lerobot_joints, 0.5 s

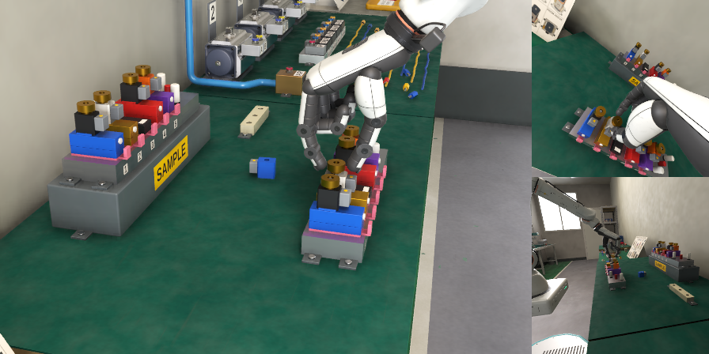R joints -32 -9 127 -43 38 44, 501 223 121, -1 1 -100, 100 2 0, 14, tips 18 41 176, 25 91 178, 10 63 100, -14 58 88, -31 57 79. Torso joints 396. Base. Camera 350 1157 517, 24 -88 -41, -96 -27 2
{"j1.pos": -32.1, "j2.pos": -8.8, "j3.pos": 127.0, "j4.pos": -42.6, "j5.pos": 38.4, "j6.pos": 44.3, "grip.pos": 11, "thumb_x.pos": 18.5, "thumb_y.pos": 41.5, "thumb_z.pos": 176.2, "index_x.pos": 24.6, "index_y.pos": 91.0, "index_z.pos": 177.8, "middle_x.pos": 9.5, "middle_y.pos": 63.2, "middle_z.pos": 99.5, "ring_x.pos": -13.5, "ring_y.pos": 58.0, "ring_z.pos": 88.0, "little_x.pos": -30.5, "little_y.pos": 57.2, "little_z.pos": 79.0, "t1.pos": 395.9, "forward.pos": 0.0, "left.pos": 0.0, "turn_left.pos": 0.0}

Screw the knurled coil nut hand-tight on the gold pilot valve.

{"j1.pos": -32.1, "j2.pos": -8.7, "j3.pos": 126.9, "j4.pos": -42.5, "j5.pos": 38.5, "j6.pos": 44.2, "grip.pos": 0, "thumb_x.pos": 11.2, "thumb_y.pos": 60.3, "thumb_z.pos": 175.5, "index_x.pos": 34.6, "index_y.pos": 72.6, "index_z.pos": 176.0, "middle_x.pos": 9.5, "middle_y.pos": 63.1, "middle_z.pos": 99.5, "ring_x.pos": -13.6, "ring_y.pos": 58.1, "ring_z.pos": 88.1, "little_x.pos": -30.0, "little_y.pos": 57.7, "little_z.pos": 78.5, "t1.pos": 395.9, "forward.pos": 0.2, "left.pos": 0.0, "turn_left.pos": 0.0}
